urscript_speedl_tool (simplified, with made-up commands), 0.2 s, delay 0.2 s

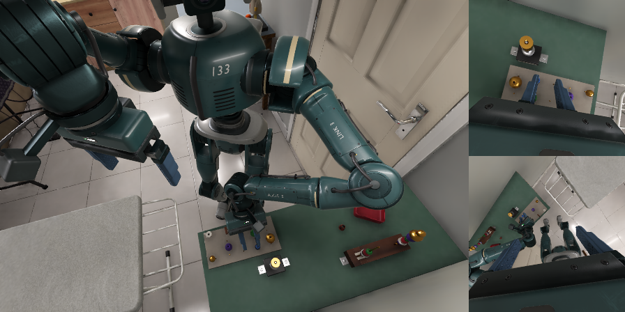R -175 288 180, 0 100 0, -96 0 29, 110. L -3 693 151, 13 86 -49, -97 -1 -26, 32. Base. Camera 1609, -6 82 56, 100 8 0

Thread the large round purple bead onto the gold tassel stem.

right: speedl(in_tool([0.000, 0.000, 0.000, 0.00, 0.00, 0.00]), a=5)
right: rq_move(0)
left: speedl(in_tool([-0.047, 0.098, 0.021, 0.00, 0.00, 0.00]), a=5)
left: rq_move(182)
set_base([0.000, 0.000, 0.00])
